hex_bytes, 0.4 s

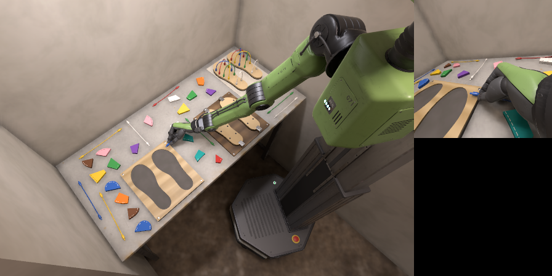R -162 1082 590, -53 67 -52, -75 -8 66, 0, tips 15 41 125, 16 55 127, 7 44 74, -10 41 66. Base. Camera 1105, 1 87 49, 100 -1 0

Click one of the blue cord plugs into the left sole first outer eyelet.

7F58117D8800800800FFF8008008008008008008008017E28008017D2800800802
